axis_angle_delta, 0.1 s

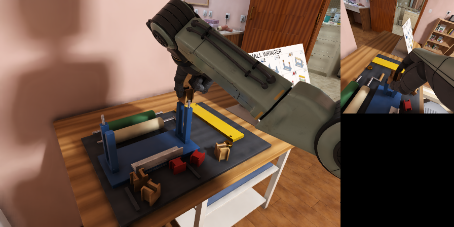R 673 23 209, 37 0 -93, -2 -100 0, 13, tips 20 34 148, 21 78 150, 9 54 76, -14 51 68. Base. Camera 219 388 474, 71 -48 -51, -55 -84 2

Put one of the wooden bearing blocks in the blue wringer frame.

position: 0.0 0.0 -0.7; rotation: 0.14 -0.35 0.93 0.2; gripper: 0.0; thumb: 0.2 1.8 -0.5; index: 0.3 -1.7 -0.5; middle: 0.0 0.0 0.0; ring: 0.0 0.0 0.0
base: 0.0 0.0 0.0
